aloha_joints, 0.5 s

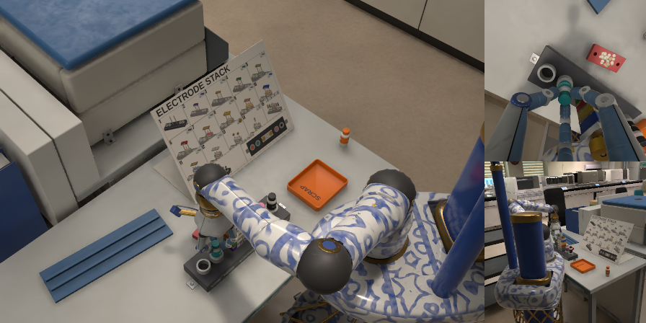R joints -56 67 -86 119 71 76 75, 451 -22 948, 0 0 -100, -71 -71 1, 20, tips 0 -19 147, 15 9 147, -16 9 147. Torso joints 577. Base. Camera 445 692 2111, -5 -64 -77, -100 8 0
[-0.973, 1.164, -1.501, 2.081, 1.235, 1.319, 1.307, 0.14, 0.000, -0.019, 0.147, 0.015, 0.009, 0.147, -0.016, 0.009, 0.147, 0.577, 0.000, 0.000, 0.000]

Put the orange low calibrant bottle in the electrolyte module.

[-0.974, 1.164, -1.502, 2.081, 1.235, 1.319, 1.307, 0.22, 0.000, -0.023, 0.147, 0.020, 0.012, 0.147, -0.021, 0.012, 0.147, 0.577, 0.000, 0.000, 0.000]
